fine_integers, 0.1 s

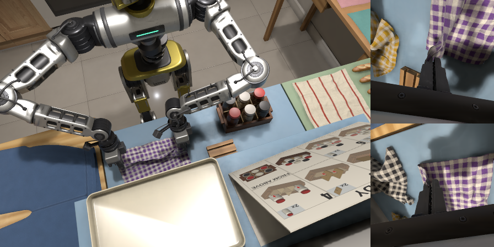R 419 -237 913, 38 0 -92, -92 0 -38, 2. L 420 18 914, 39 0 -92, -92 0 -39, 2. Base. Camera 713 -22 1849, -38 7 -92, 28 96 -4
41918,-23718,91336,-20098,20033,-3993,192,42042,1761,91412,-20020,20032,-4053,191,0,0,0

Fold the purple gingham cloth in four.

40301,-23966,90304,-20042,19981,-4079,0,40464,1572,90367,-19974,19964,-4149,5,2,1,0
